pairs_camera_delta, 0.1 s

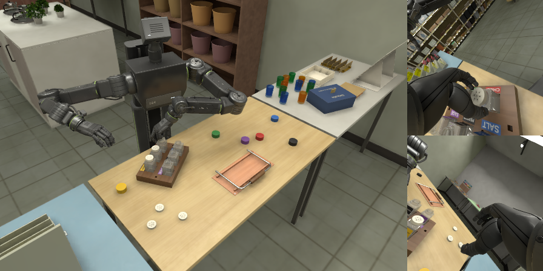R -383 31 1115, 45 80 40, 82 -20 -54, 55, tips 13 6 105, 18 73 106, 3 73 105, -10 73 102, -23 75 92. L -206 14 1384, -2 79 61, 92 -23 32, 49, tips 13 -9 105, 20 -69 105, 5 -70 105, -8 -34 55, -18 -33 49. Base. Camera 970, 2 -79 -61

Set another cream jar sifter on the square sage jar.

R: position x=+1 y=+0 z=-1 grip=+1 thumb thumb_x=+0 thumb_y=+0 thumb_z=+0 index index_x=-1 index_y=+0 index_z=+0 middle middle_x=+0 middle_y=+0 middle_z=+0 ring ring_x=+0 ring_y=+0 ring_z=+0 little little_x=+0 little_y=-1 little_z=+0 | L: position x=+1 y=-2 z=-3 grip=-1 thumb thumb_x=+0 thumb_y=+1 thumb_z=+0 index index_x=+0 index_y=+0 index_z=+0 middle middle_x=+0 middle_y=-1 middle_z=+0 ring ring_x=+0 ring_y=+0 ring_z=+0 little little_x=+1 little_y=+1 little_z=+2 | base forward=+0 left=+0 turn_left=+0.0
